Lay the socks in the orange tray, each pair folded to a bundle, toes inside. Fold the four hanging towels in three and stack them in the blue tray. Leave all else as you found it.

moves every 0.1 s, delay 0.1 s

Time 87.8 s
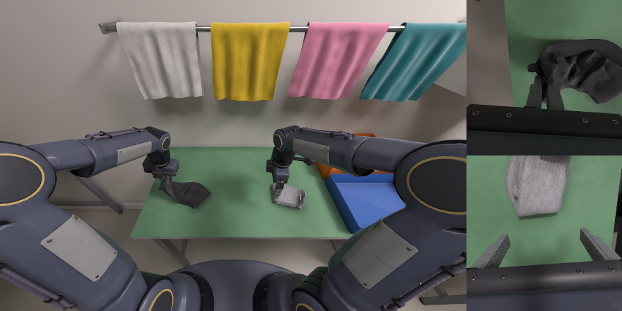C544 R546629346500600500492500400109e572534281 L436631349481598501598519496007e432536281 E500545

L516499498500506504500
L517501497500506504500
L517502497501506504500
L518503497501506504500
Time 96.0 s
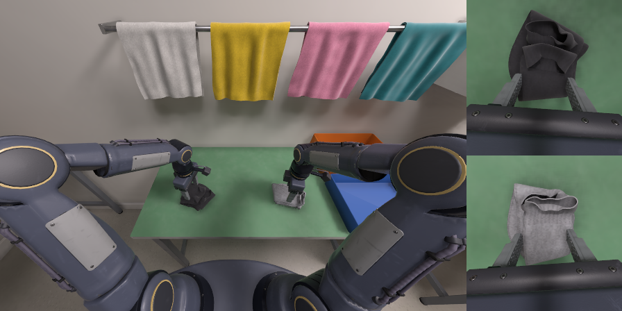C544 R565644345500600500473500404067e575536285 L461644347500600500473500404068e425542291 E500545

R500511499 L500511499
R500512499 L500512499
R500511499 L500511499
R500507499 L500507499
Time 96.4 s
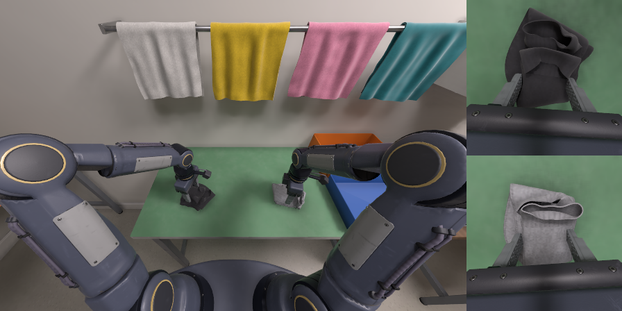C544 R565649345500600500473500404067e574537288 L461649347500600500473500404068e425544294 E500545

hold
hold
hold
R500502499500500499490 L500502499501500500490
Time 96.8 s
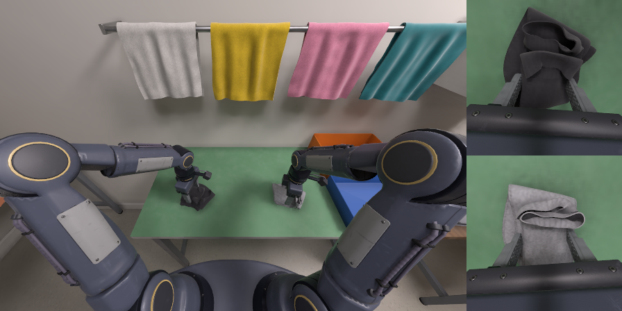C544 R565650345500600500473500404067e573537289 L461650347500600499473499404068e425544296 E500545

R500502498500500499490 L500502499501500500490
R500502498500500500490 L500502499501500500490
hold
hold
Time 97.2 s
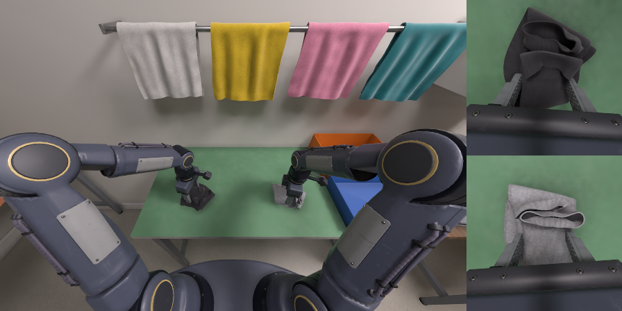C544 R565650345500600501473501404058e573537289 L461650347500600499473499404061e426544296 E500545

hold
R500502499499500500492 L500502500501500500492
hold
hold
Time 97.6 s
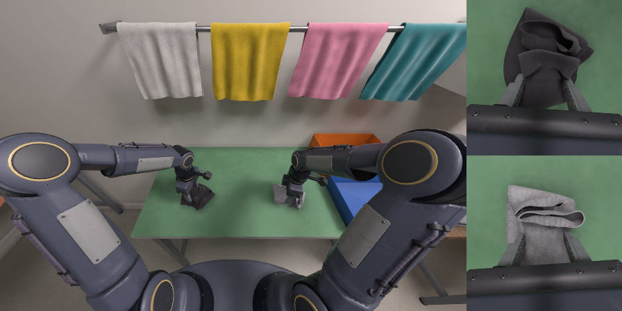C544 R565650345500600500473500404058e573537289 L461650347500600499473499404059e426544296 E500545

L501502500501500500490
hold
L500502499501500499509
L500502499
